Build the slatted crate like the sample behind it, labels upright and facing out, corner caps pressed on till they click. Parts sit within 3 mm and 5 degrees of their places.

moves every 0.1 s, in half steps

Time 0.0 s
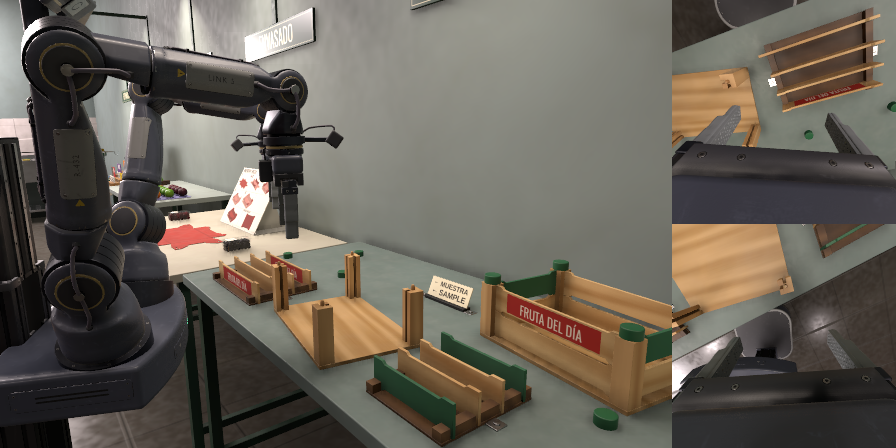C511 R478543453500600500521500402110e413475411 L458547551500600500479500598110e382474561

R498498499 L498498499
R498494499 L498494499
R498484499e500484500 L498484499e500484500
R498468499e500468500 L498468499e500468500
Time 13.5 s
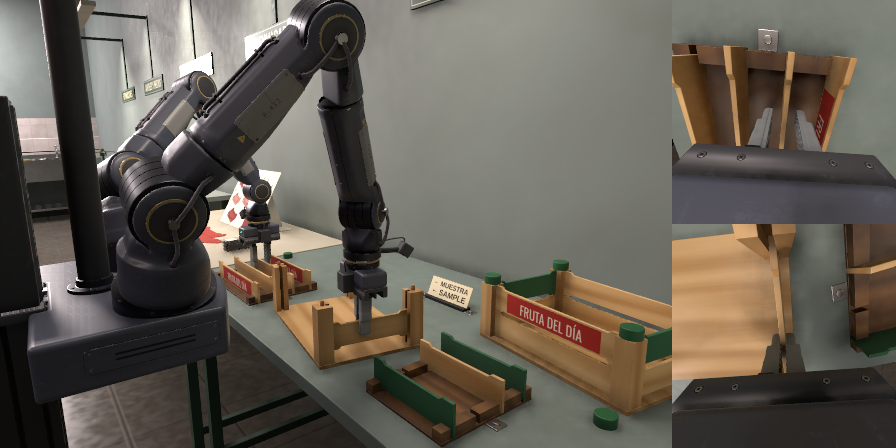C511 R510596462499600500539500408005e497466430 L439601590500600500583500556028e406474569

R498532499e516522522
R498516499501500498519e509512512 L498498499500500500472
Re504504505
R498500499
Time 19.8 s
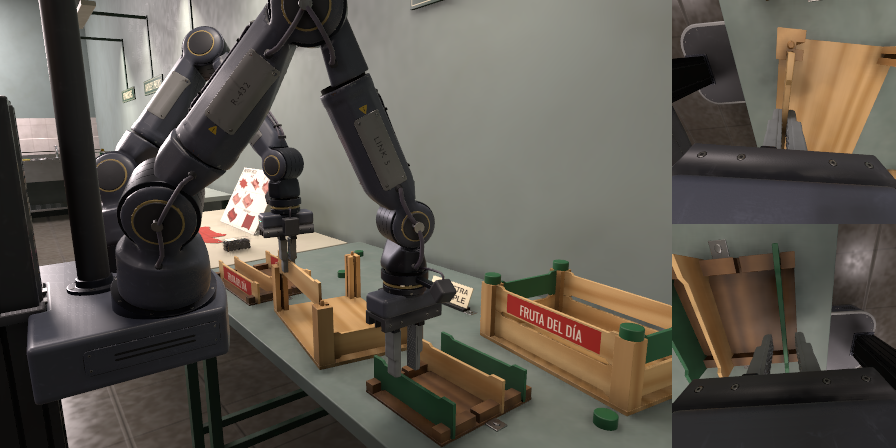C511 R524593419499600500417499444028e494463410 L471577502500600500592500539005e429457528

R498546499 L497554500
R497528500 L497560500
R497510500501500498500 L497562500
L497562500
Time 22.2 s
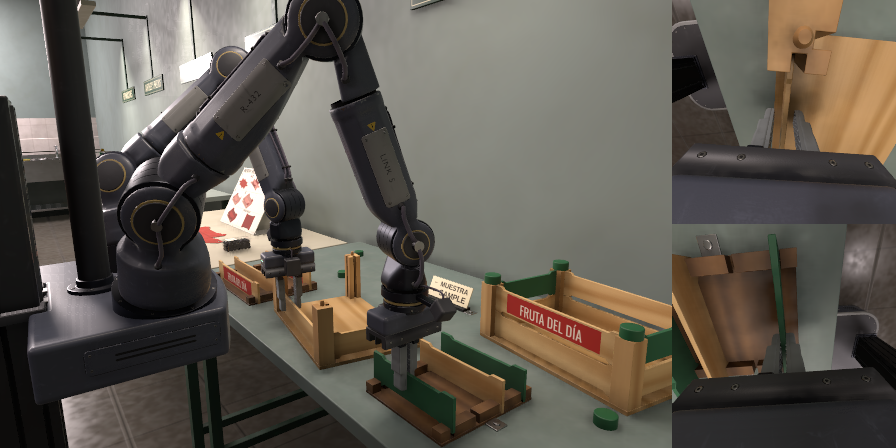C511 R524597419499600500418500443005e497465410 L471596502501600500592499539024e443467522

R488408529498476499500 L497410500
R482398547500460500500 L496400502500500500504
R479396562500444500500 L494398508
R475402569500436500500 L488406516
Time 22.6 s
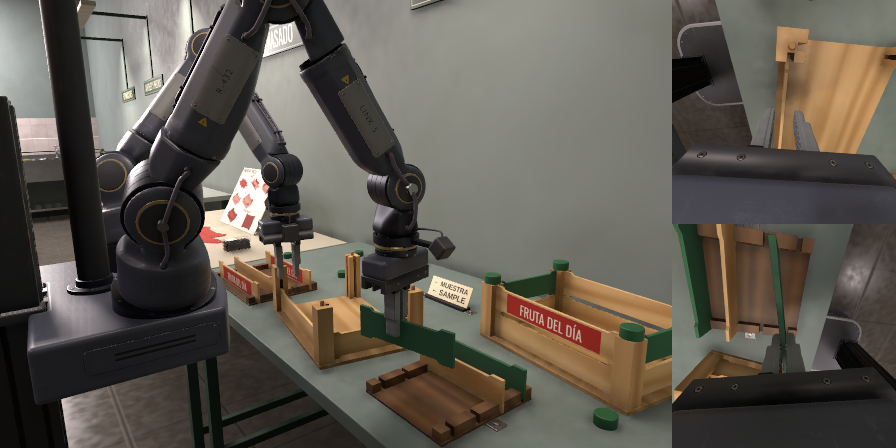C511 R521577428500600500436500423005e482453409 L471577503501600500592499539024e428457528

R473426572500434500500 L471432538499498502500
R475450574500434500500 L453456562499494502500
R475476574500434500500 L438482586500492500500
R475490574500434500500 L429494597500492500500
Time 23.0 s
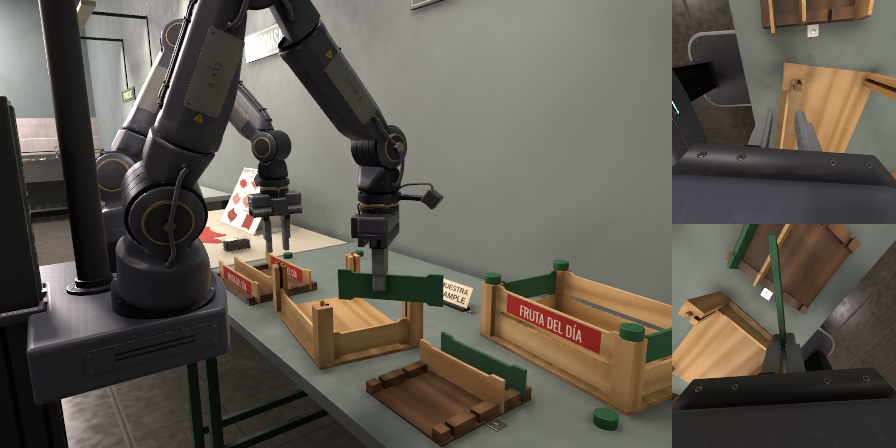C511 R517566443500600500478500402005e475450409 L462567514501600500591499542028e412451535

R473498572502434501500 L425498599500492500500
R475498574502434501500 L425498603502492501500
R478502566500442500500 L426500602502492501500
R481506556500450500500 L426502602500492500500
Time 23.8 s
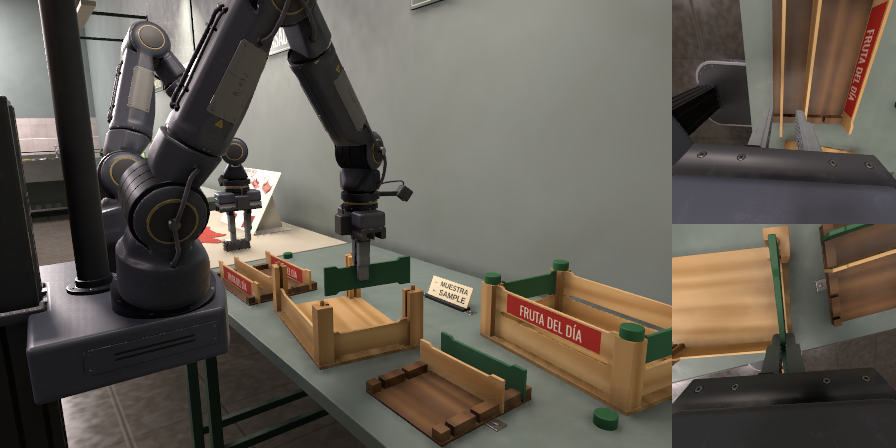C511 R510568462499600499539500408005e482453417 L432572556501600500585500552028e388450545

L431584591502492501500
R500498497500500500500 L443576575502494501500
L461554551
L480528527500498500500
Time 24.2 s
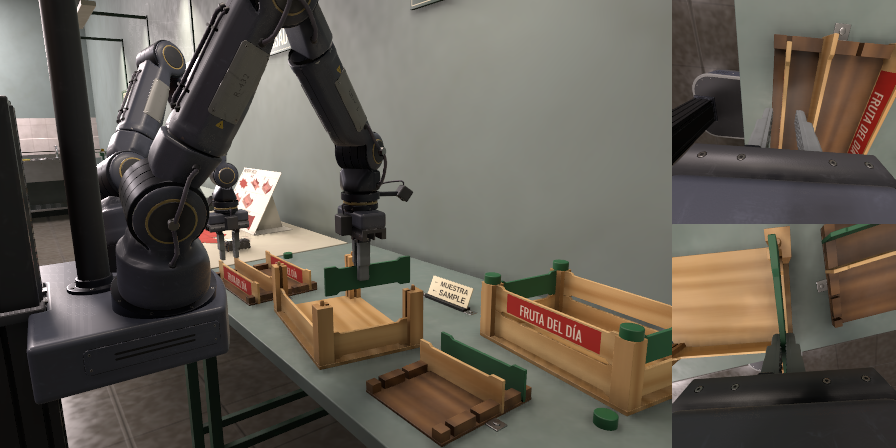C511 R510568463500600500540500408005e482453416 L420588572500600499583501556028e391458557

L493510510
hold
hold
L498498499
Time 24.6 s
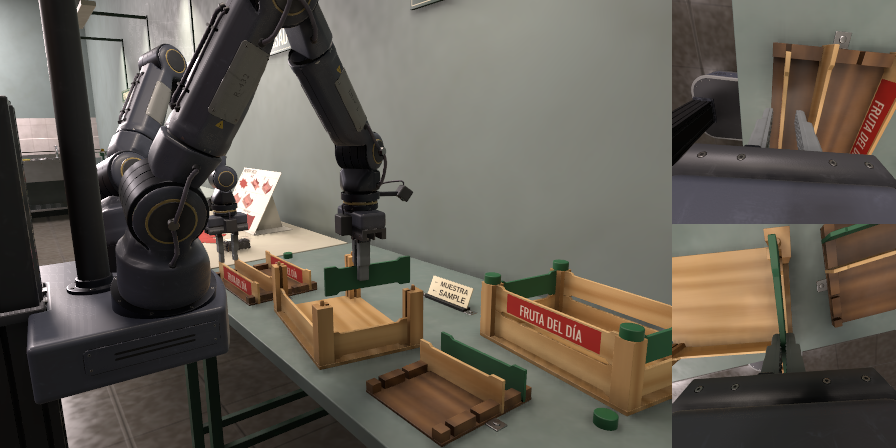C511 R510568462500600500540500408005e482453416 L420589573500600499583501556028e391459558

L498498499
hold
R500500497 L500498497
L501498496
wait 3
R498502496
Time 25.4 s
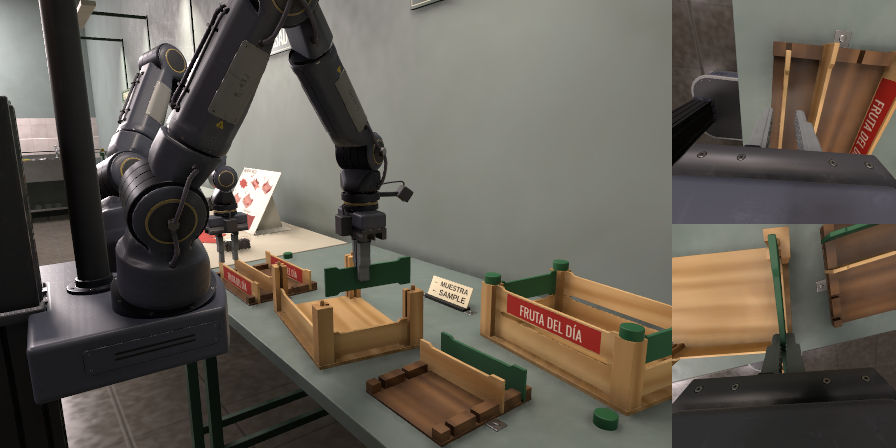C511 R510569462500600500539500408005e482453416 L420589573500600499583500556028e392459558

R498506496
R499510494
R498510496
R498510496
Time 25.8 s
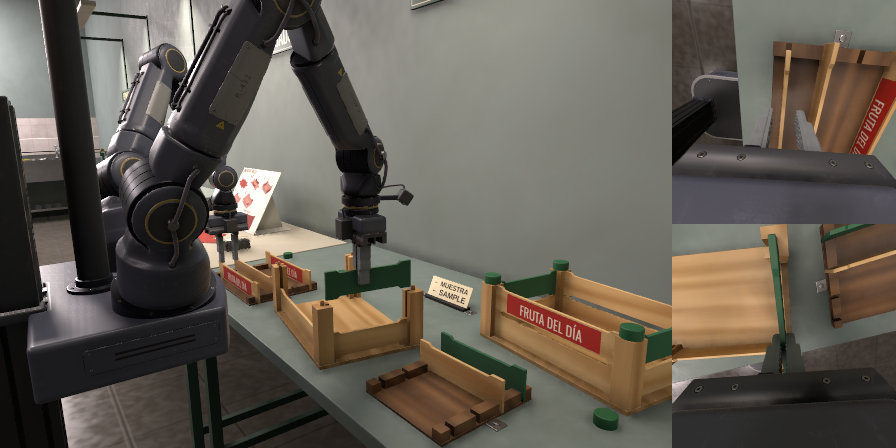C511 R510570462499600500539500408005e483453417 L420589573500600499583501556028e392459558

R498510499
R498512499
R498512499
R498510499
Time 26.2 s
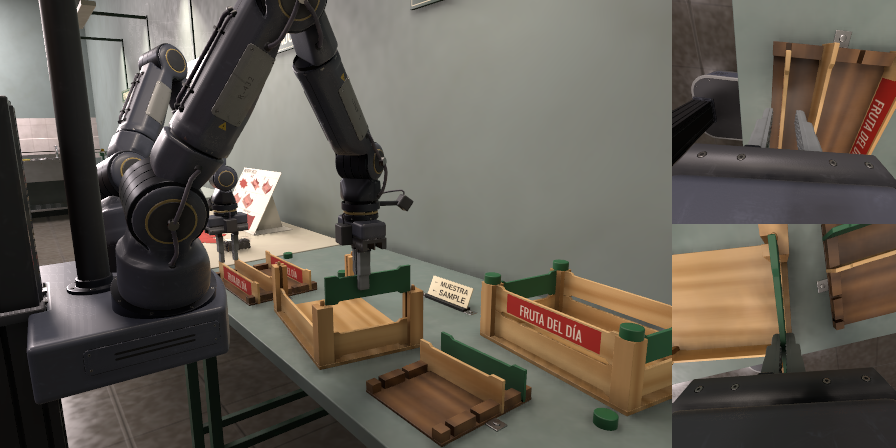C511 R510573462499600500539500408005e485454418 L420589573500600499583501556028e392459558

R500506497
hold
R498500499
hold
hold
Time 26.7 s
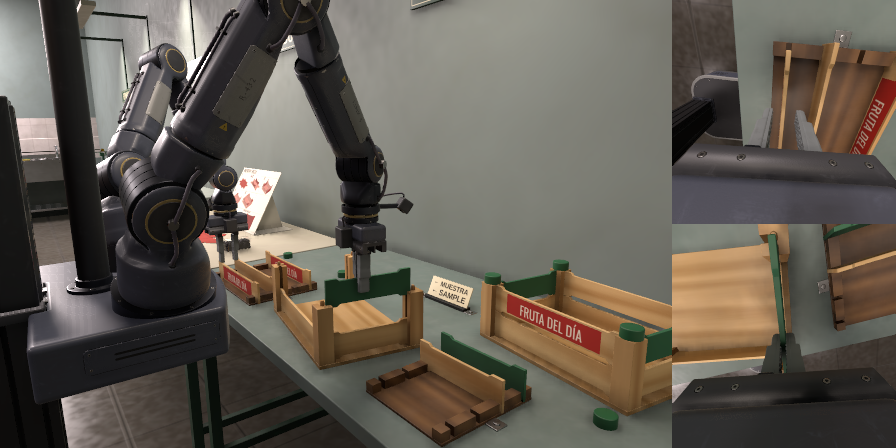C511 R510574462499600500539500408005e485455418 L420589573500600499583500556028e392459558

R498502499 L498504499
R498506499 L497514500
R500520497 L497532500
R500536497 L497552500503500500500
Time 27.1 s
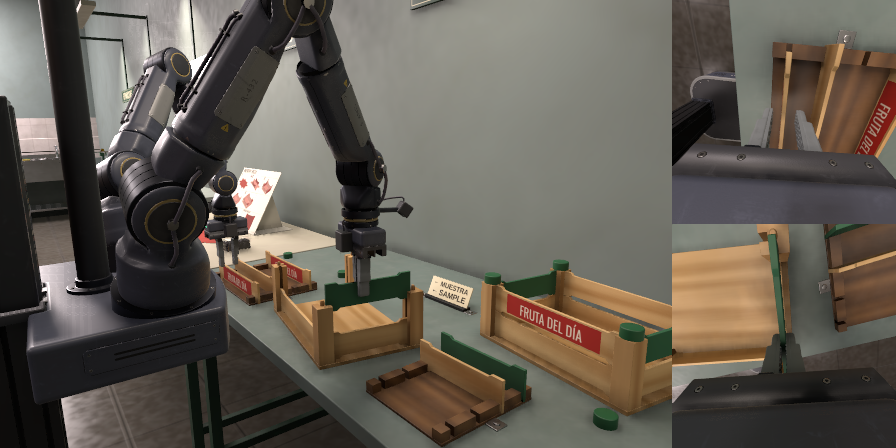C511 R510577462499600500539500408005e486456419 L420594573500600500583500556028e394461560

R498546499 L498550499
R498548499 L500536497
R498534499 L498514499
R500520497500500500519 L498504499500500500472
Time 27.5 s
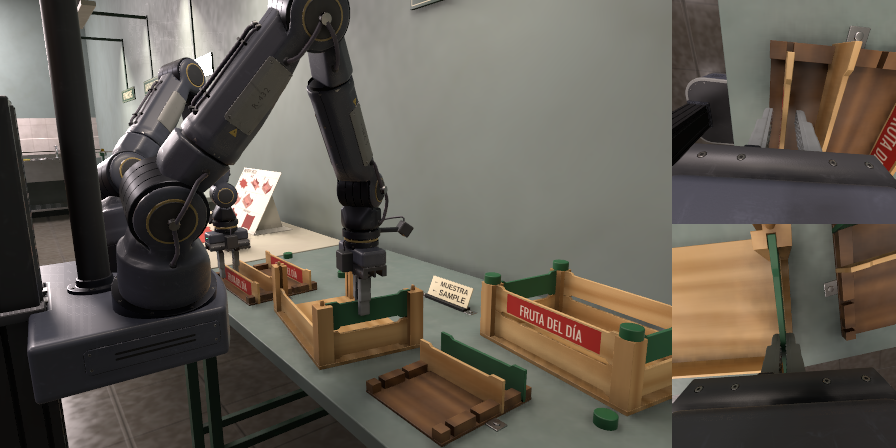C511 R510585462499600500539500408005e492460425 L420600573500600501583500556028e401466564

R500508497
hold
hold
hold
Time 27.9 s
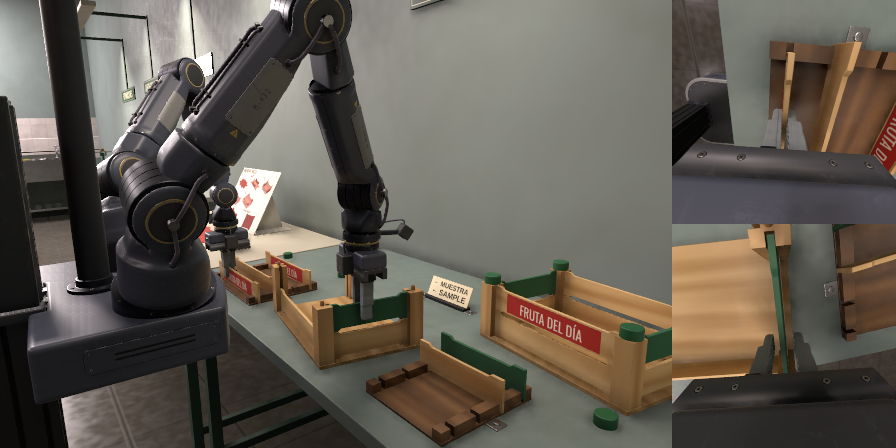C511 R510586462499600500540500408024e492461425 L420600573500600500583500556005e400466564

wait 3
R498492499 L498494499
R498482499 L498482499
R498458499 L500458497
R501434496500504500504 L498434496
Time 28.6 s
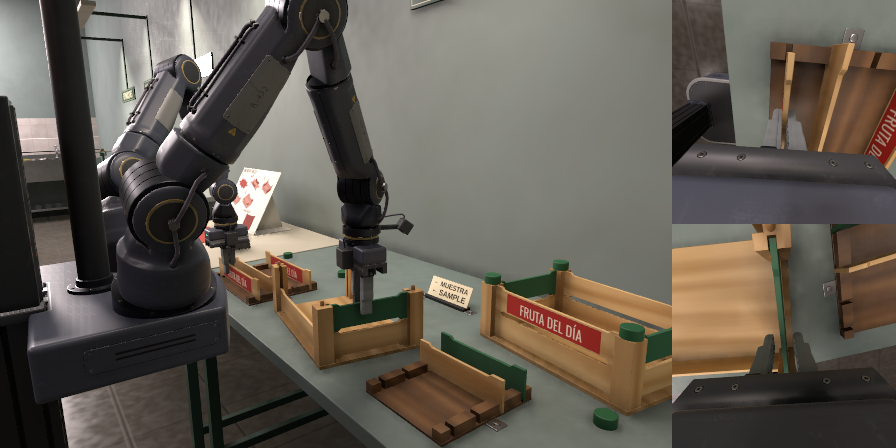C511 R510582462499600500540500408024e490458423 L420596573500600501583500556005e397463562

R511418488500514500500 L497412498
R523414480500526500500 L498398499
R538432466500546500500 L501394498
R554456455500560500500 L502398494
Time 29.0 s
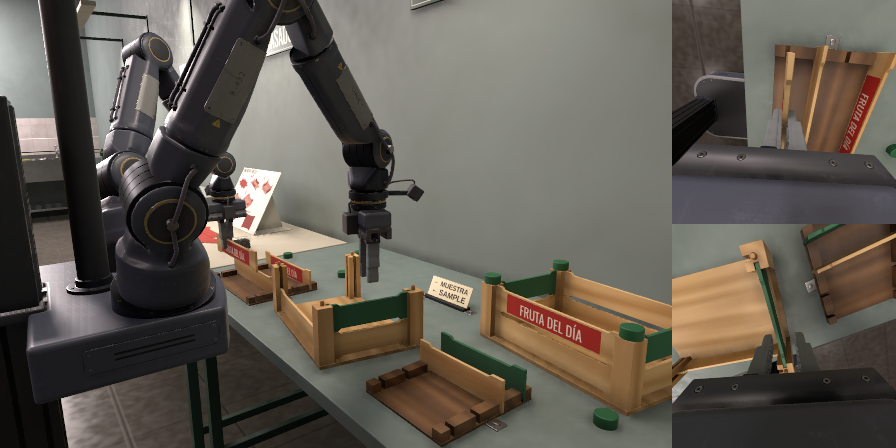C511 R515566458500600500522500402028e481452414 L419577573500600501583500556005e383453550

R563482450500568500500 L514414478
R565498447500572500500 L528432459498502499500
R565520447498574499500 L549462429498506499500
R564540448498572499500 L564484408500508500500
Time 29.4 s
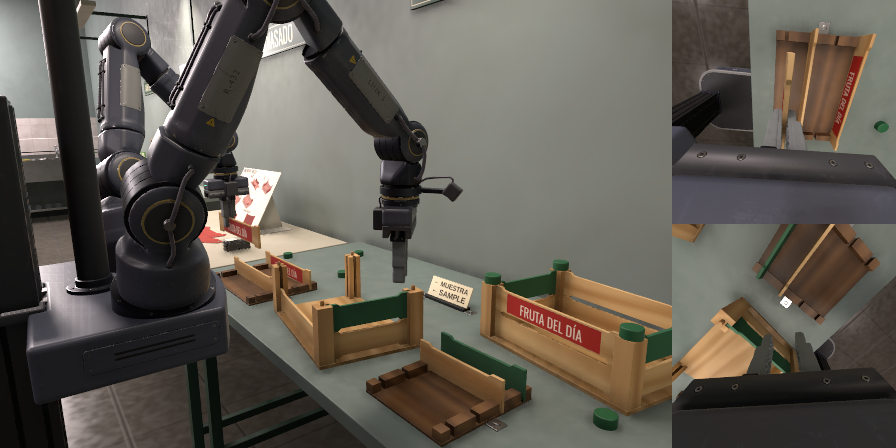C511 R528565448499600500472500404028e482453413 L425563565501600500584499555005e377447540

R565568447500572497500e556540512 L575496394499508502500
R564588445501572498500 L580500387500508500500
R557590451501566498500 L578500386498508499500
R548578459498556499500 L577500385498508499500
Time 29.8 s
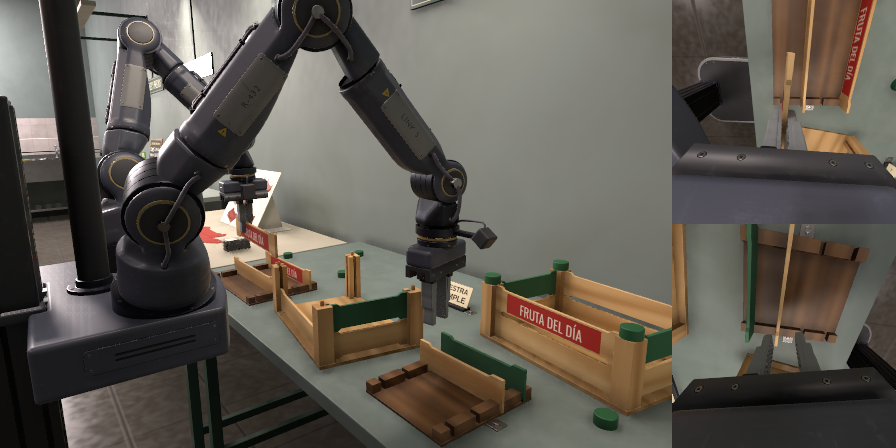C511 R541582437500600500429500430028e495463416 L442563543500600501587500550005e387448541

R529550474498536499500 L576498389498508499500
R515526486501520498500 L577500388498510499500e590508483
R505508494 L578498386498510499500
L575502391498508499500
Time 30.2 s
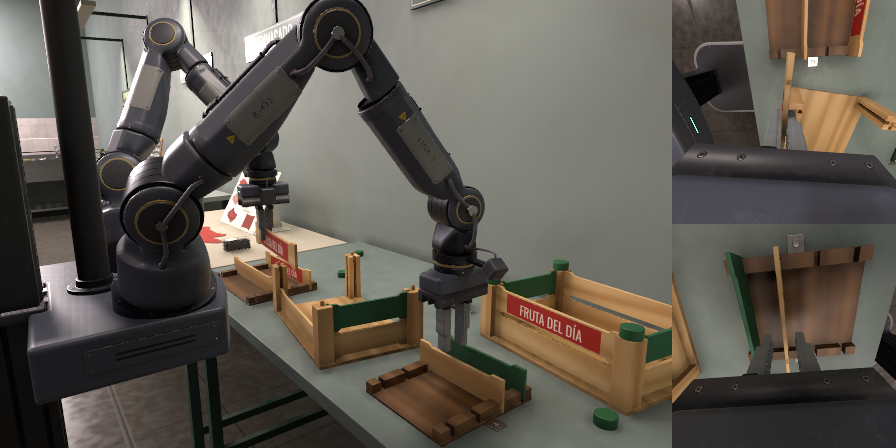C511 R546589433500600500417500444028e500468418 L458562520500600501590500544005e404450538

L568514403498506499500
L560526417498506499500
L539530444
L518524469
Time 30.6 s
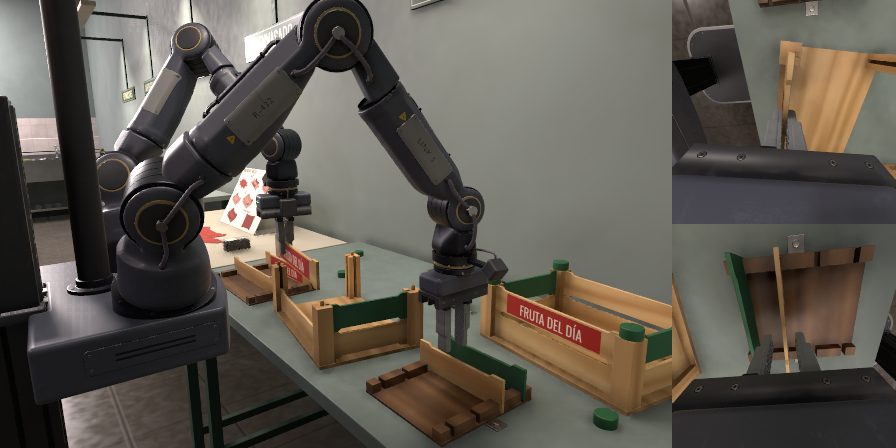C511 R546589433500600500417500444028e500468418 L470567503499600500592500540005e422454532

L504512491
hold
hold
L496498502500502500500
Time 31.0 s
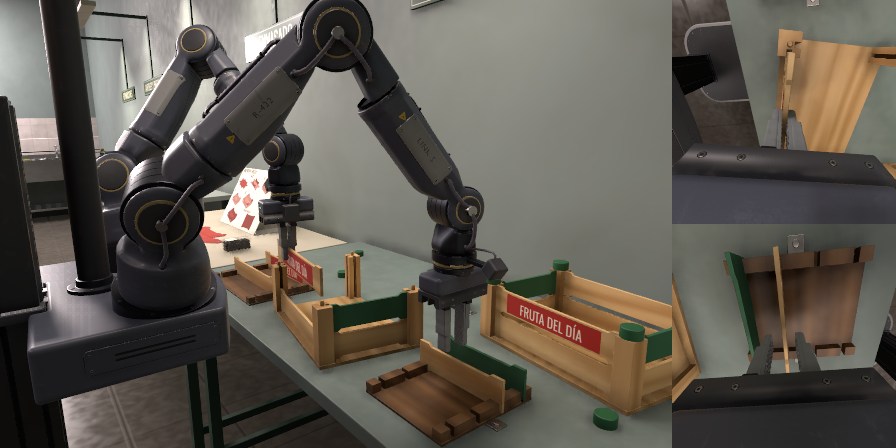C511 R546589433500600500417500444028e500468418 L471569502500600500592500540005e424455531

hold
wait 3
R496498502
L496500502
R498498503
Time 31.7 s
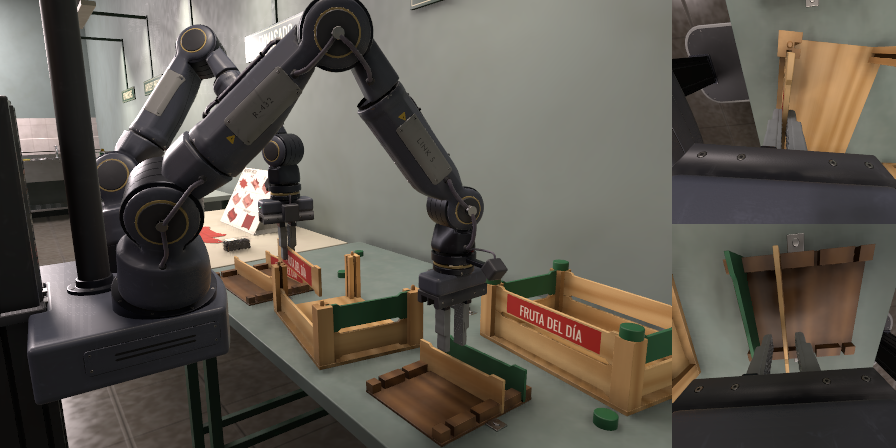C511 R546589434500600500417500444028e500468418 L471569502500600500592500539005e424455531

hold
hold
hold
L497502500
L499506502
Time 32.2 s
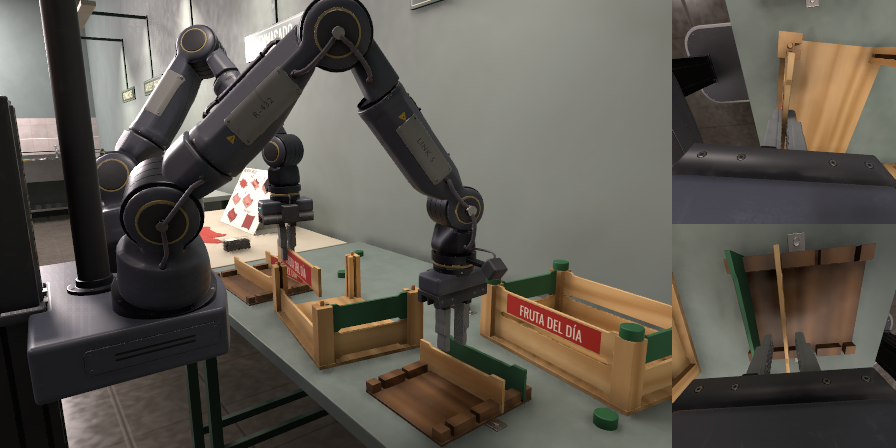C511 R546589434500600500417500444028e500468418 L471569502500600500592500539005e424455531

L499510502
L499510502
L497512500
L496512499
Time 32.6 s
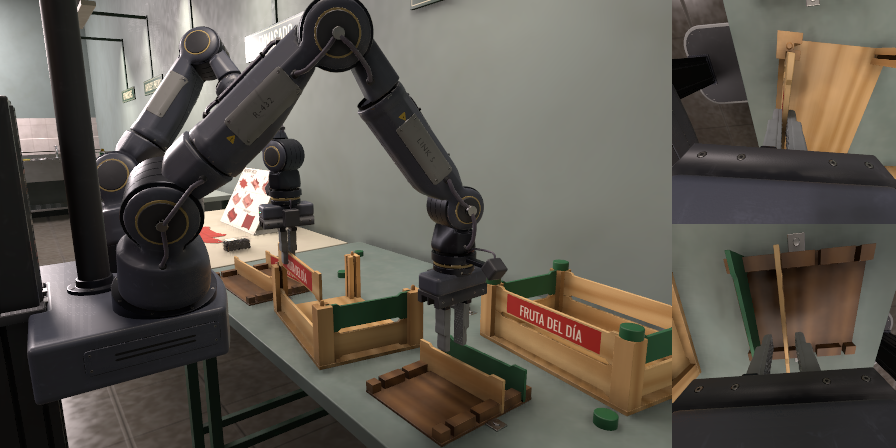C511 R546589434500600500417500444028e500468418 L471572502500600500592500540005e425456531

L497510500
L497510500
L497510500
L497506500
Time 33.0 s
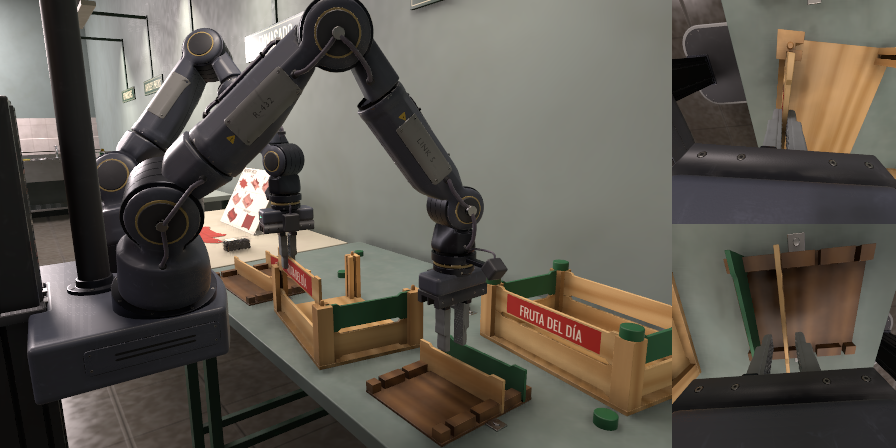C511 R546589434500600500417500444028e500468418 L471574502500600500592500539005e427457531

hold
hold
R497506498 L497504500
R497518498 L497510500
R498538499499500502500 L497524500
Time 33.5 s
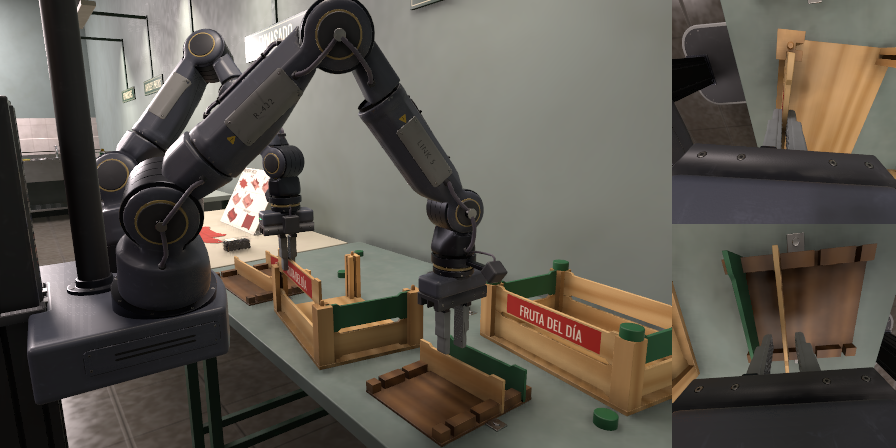C511 R546591433500600500417500444028e501469418 L471575502500600500592500539005e428458531

R499550502 L497538500
R497544500 L498546499
R498528499 L498544499
R498512499 L497532500
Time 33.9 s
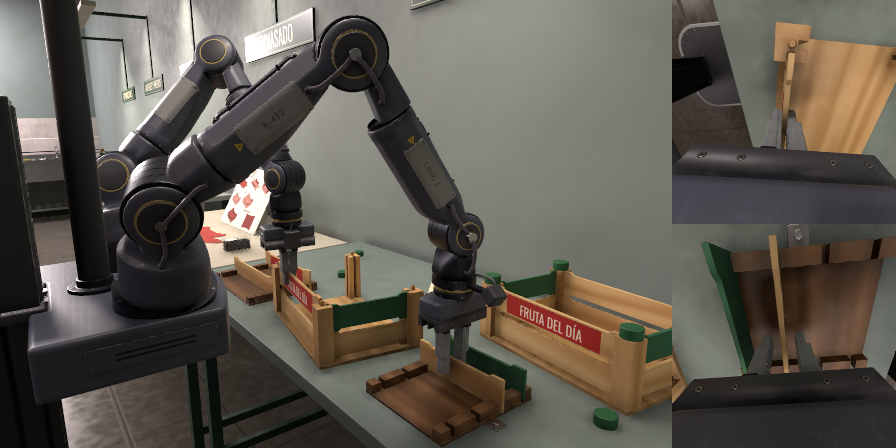C511 R546600433499600500417499444028e506475420 L471584502500600500592500539005e434462529

R497502500498500499472 L497518500501500498519
hold
hold
hold
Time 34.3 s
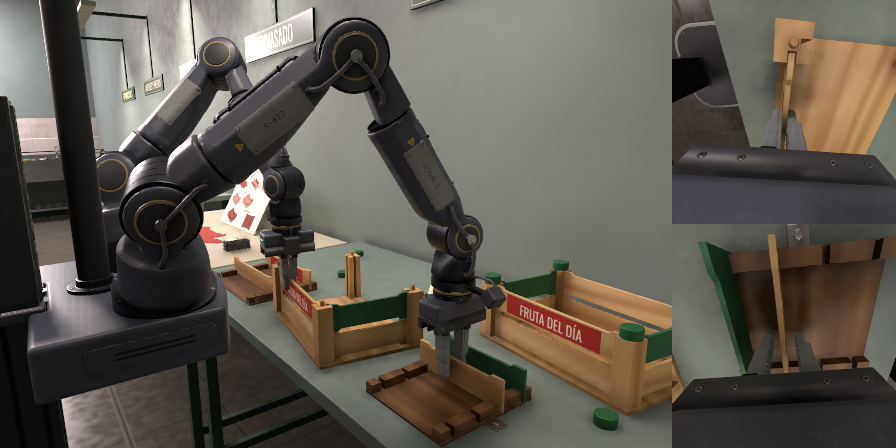C511 R546600433500600499417499444024e506475421 L471586502500600501592500540006e436463528

hold
hold
hold
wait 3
R497492500 L497492500
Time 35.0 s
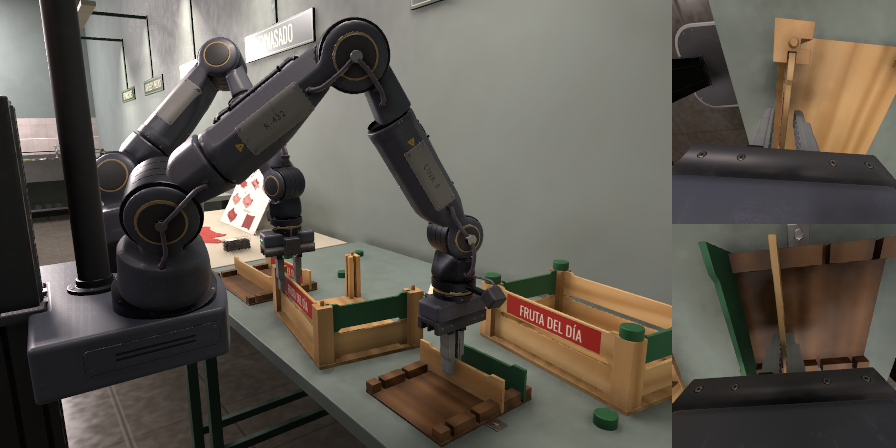C511 R546600433500600499417499444005e506475421 L471586502500600501592500539024e436463528

R497482500 L497480500
R497456500 L497458500
R499432502 L496440502498500499504
R497410500 L494436508
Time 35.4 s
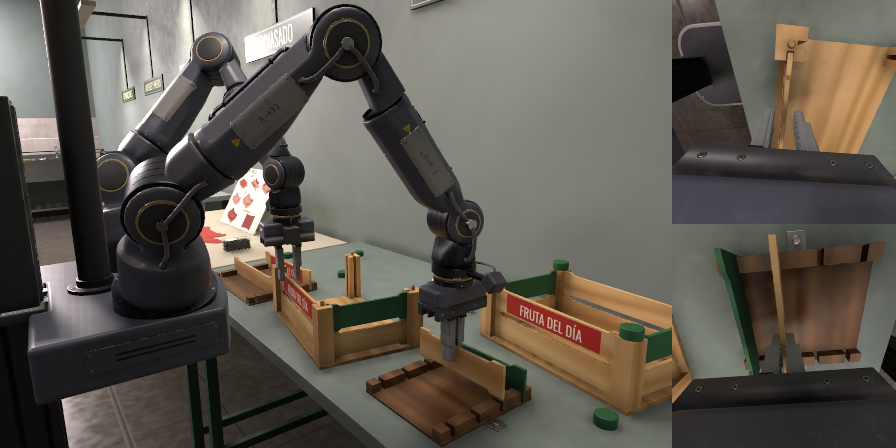C511 R546592434500600499417500444005e502470419 L471579502500600500592499539024e430459530

R494400505500498500500 L488448519500498500500
R484392521500492500500 L476468545500496500500
R472396541500484500500 L460486573500494500500
R451410571500470500500e445456493 L447496597500494500500
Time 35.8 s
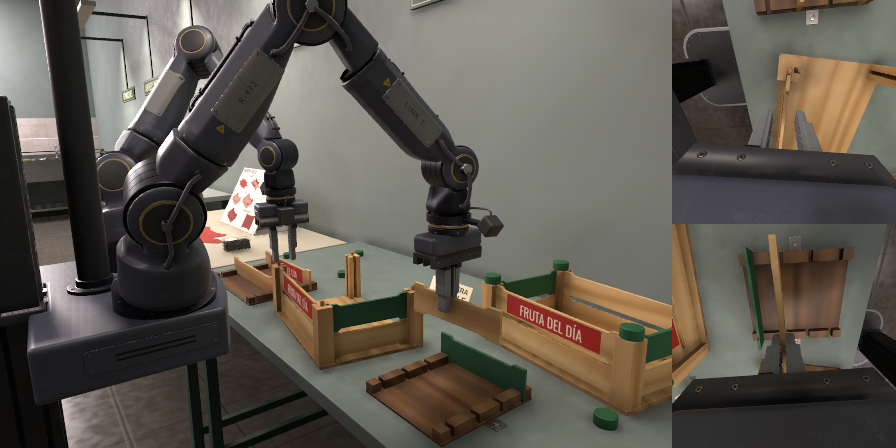C511 R543571437500600499421500439005e490458417 L467571511500600500591499542028e420455535

R435434593500462500500 L441498608500494500500
R425460606500456500500 L438500616500492500500
R424482611502454501500 L438500616500492500500
R422494614502452501500 L438500619500492500500
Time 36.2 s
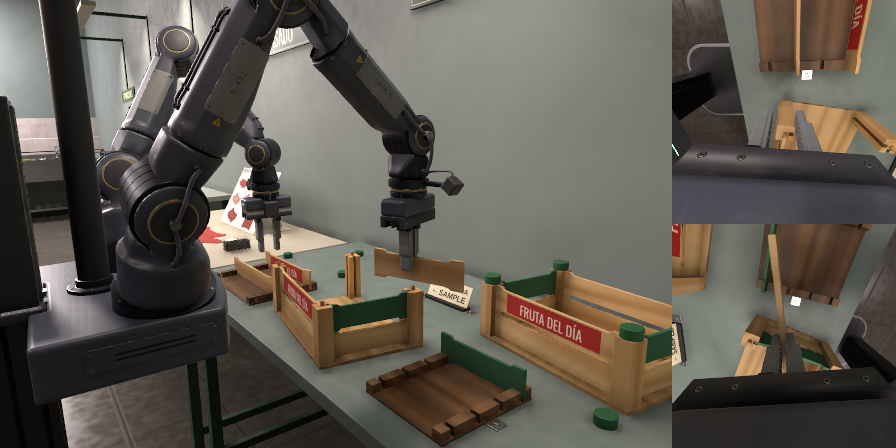C511 R529562458501600500442500418005e483453420 L455571534501600500589499546028e405453544

R423498612502454501500 L438500616500492500500
R423500612500454500500 L438502616500492500500
R423500609500454500500 L439510614502492501500
R421500611500454500500 L441532615502492501500
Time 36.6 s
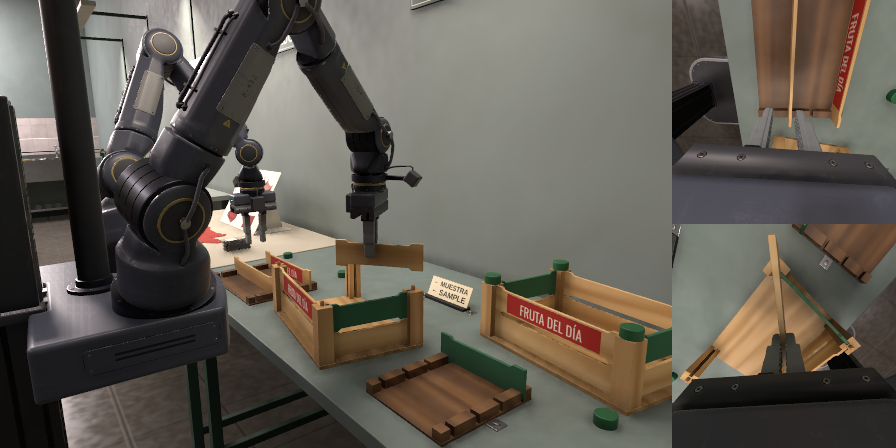C511 R513562481500600500472500404005e482453430 L442572558501600499586500551028e393453549

R424498611502454501500 L442554614500492500500
R424498611502454501500 L446570602500494500500
R423498612502454501500e503522570 L452572587502494501500
R423500609502454501500e500526573 L468552556
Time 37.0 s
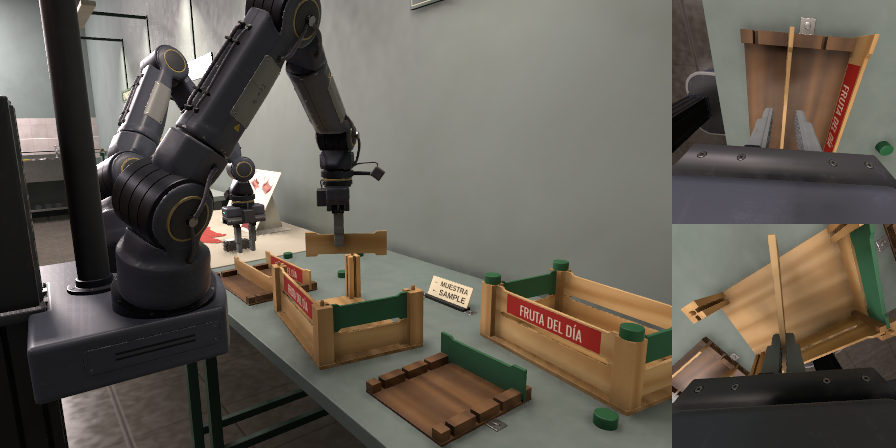C511 R497562505500600500505500400005e481456444 L431586579500600499583501555028e392461560

R428502606502454501500e495530576 L484526528501498498500
R432514597503458500500e494534578 L496508509
R441526581501466498500
R462530554501478498500 L502498497502500501500
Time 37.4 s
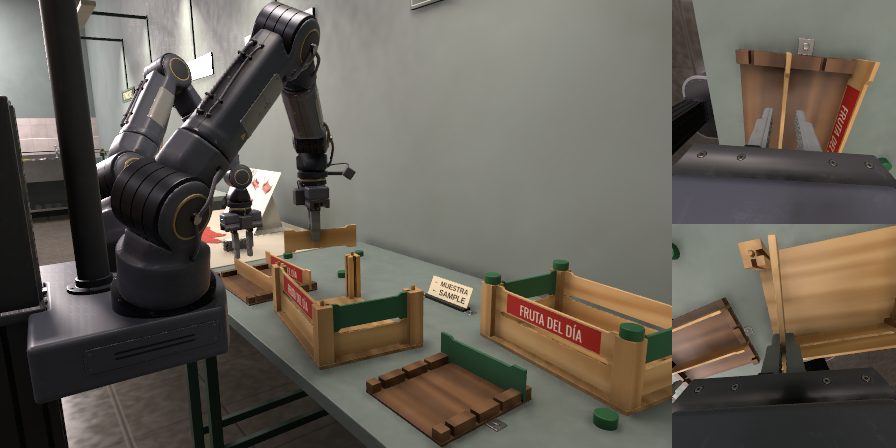C511 R483565525500600500534500406005e480463460 L428589583501600499583500556028e392464563

R480524527502488501500 L501498496
R493512510502494501500
hold
R500498497
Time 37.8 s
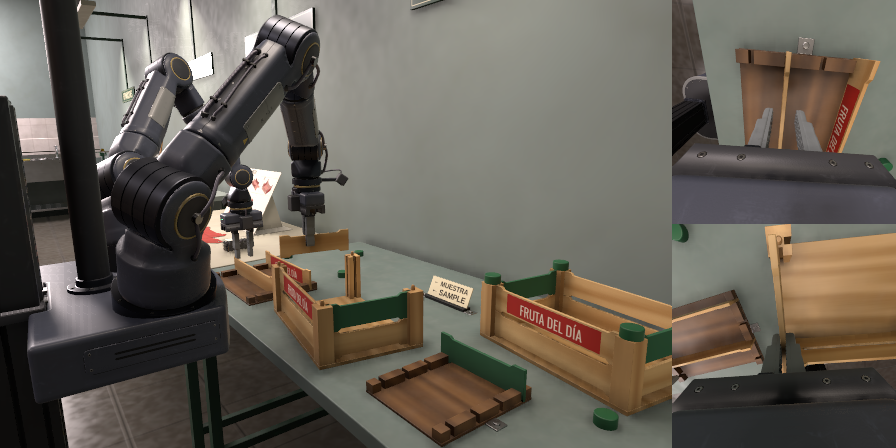C511 R481568529500600500540500408005e480466464 L429589583500600500583500556028e393464563

hold
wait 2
R501498496 L501498496
R502498494 L502498494
hold
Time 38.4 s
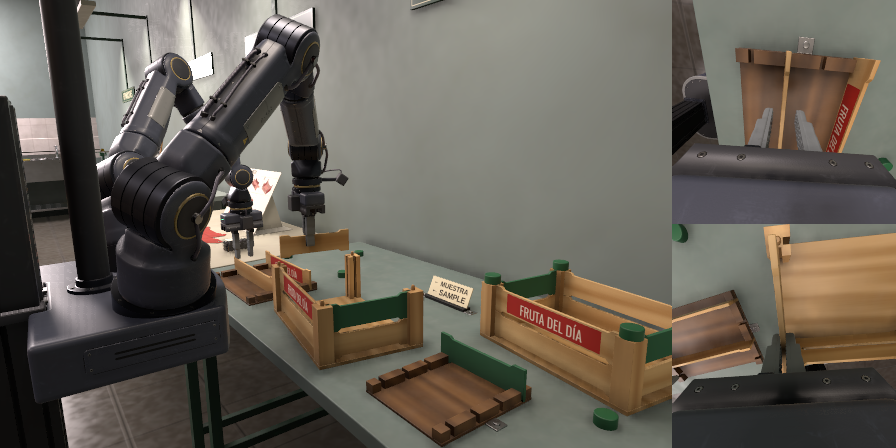C511 R481568529500600500540500408005e480466463 L429589583500600500583500556028e393464563

hold
hold
R498500496
R501504496
R501510496
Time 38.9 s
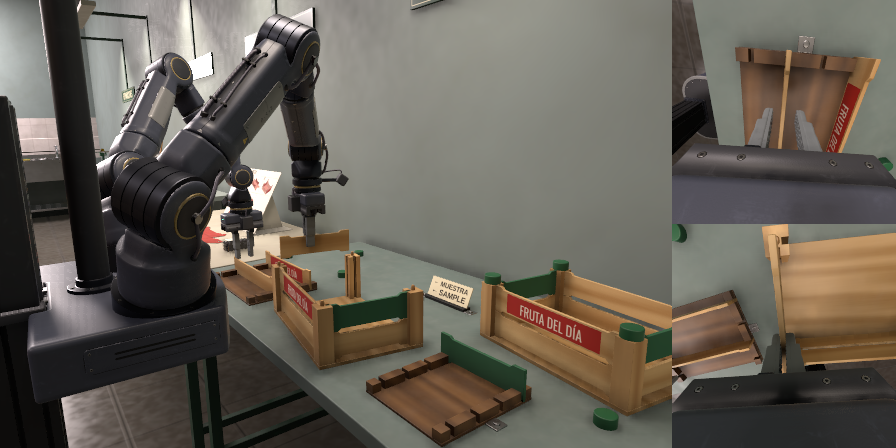C511 R481569528500600500540500408005e480466463 L429589583500600499583500556028e393464563

R501512496
R500510497
R500510497
R500510497
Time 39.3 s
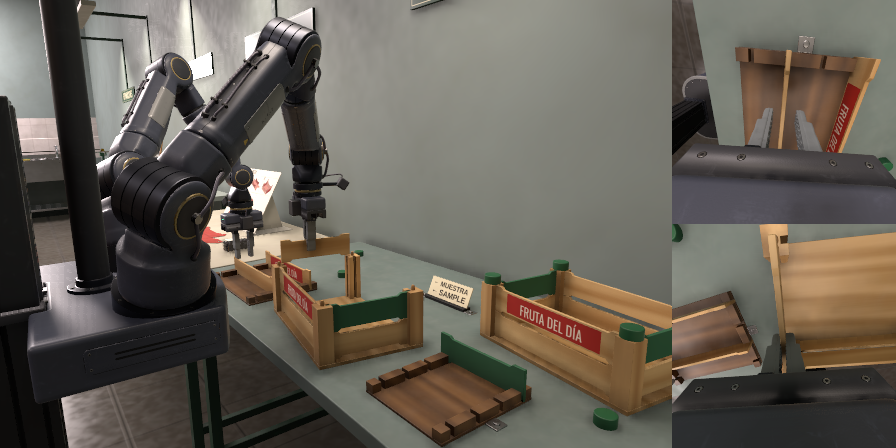C511 R481571528500600500540500408005e480467464 L429589583500600499583500556028e393464563

R500512497
R500510497
R498510496
hold
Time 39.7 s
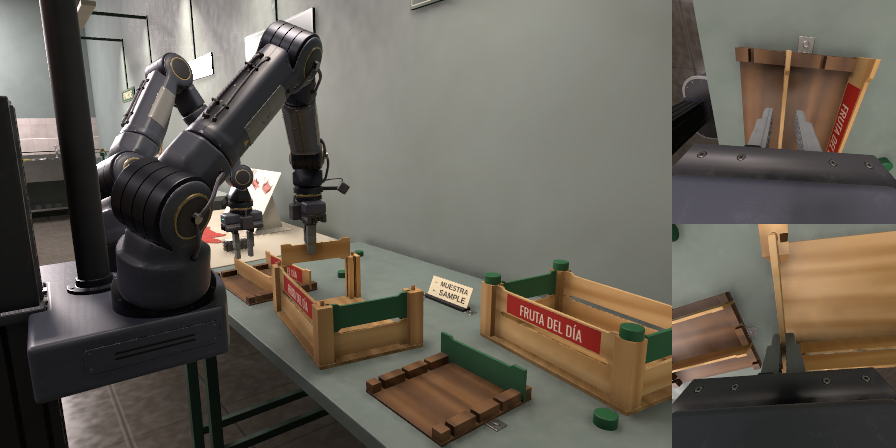C511 R481573528500600500539500408005e481468465 L429589583500600499583500556028e393464563

R498502496498500499500
hold
R500498497
R500498497
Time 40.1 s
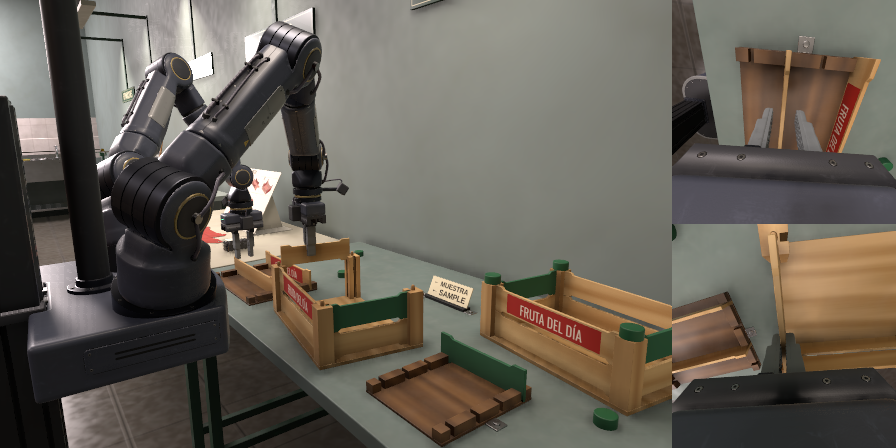C511 R481574528500600500540500408005e480468466 L429589583500600499583500556028e393464563

R500502497 L498506499
R500510497 L498518499
R500526497 L497540498
R500540497 L497552498
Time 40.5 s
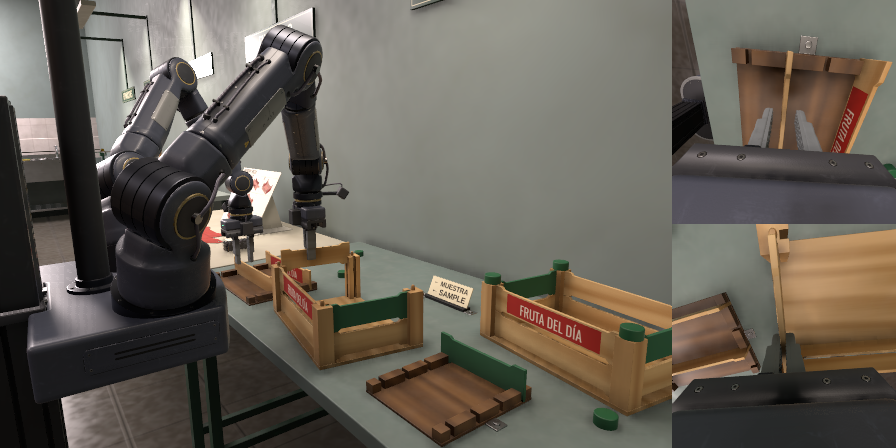C511 R481578528500600500539500408005e481469467 L429595583500600499583500556028e395466565

R500552497 L500544497
R500560497 L500526497
R500564497
R500560497
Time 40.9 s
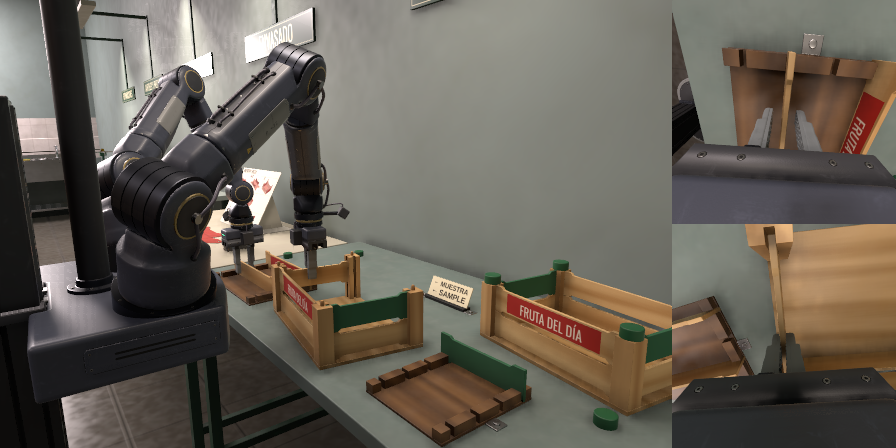C511 R481590528500600499540499408005e482475472 L429600583500600499583500556028e399470568

R500556497 L500498497
R500546497
R500530497e510524510
R500512497500500500519e508514503 L500498497502500501472
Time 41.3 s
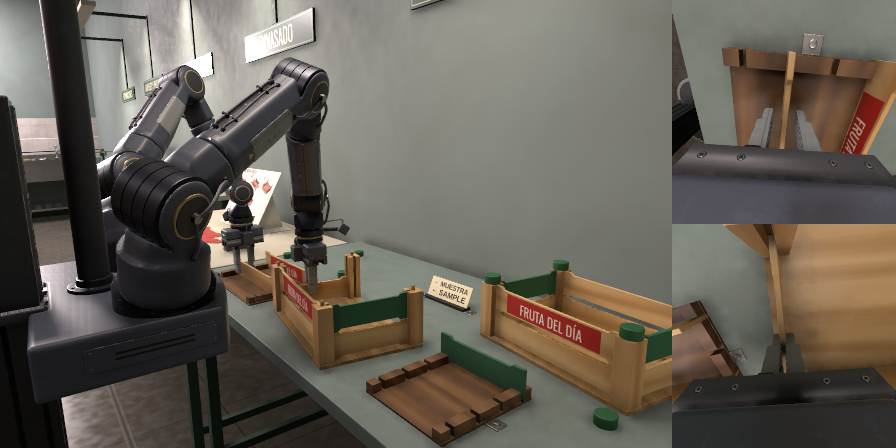C511 R481599528500600500539500408005e483481476 L429600583500600500583500556028e399471568

R500504497
R500500497
L498498499
hold
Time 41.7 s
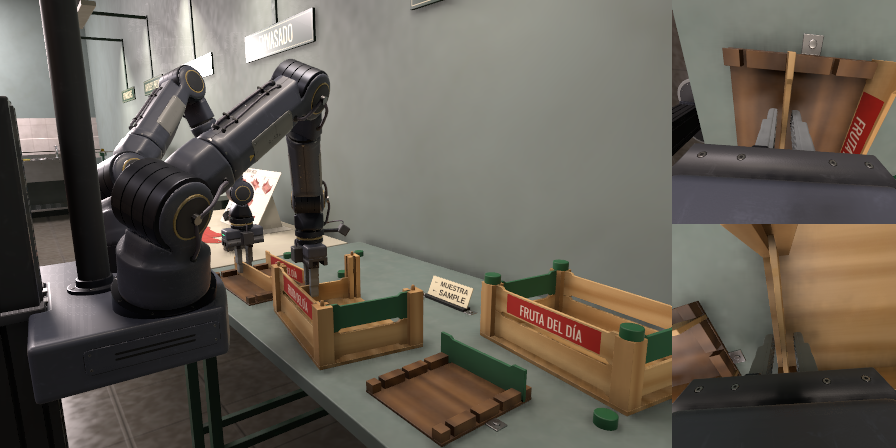C511 R481599528500600499540499408024e483482477 L429600583500600500583500556010e399470568

hold
hold
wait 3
R500492497 L500492497
R500482497 L500482497
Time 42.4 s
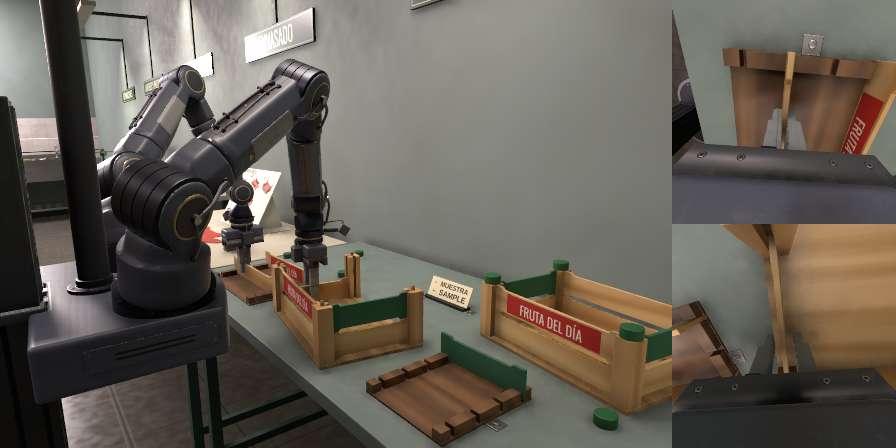C511 R481599528500600499539499408024e483481476 L428600583500600500583500556005e399470568

R500458497 L500456497
R498432499 L500432497
R498410499 L500410497
R498400496500500500504 L500400497
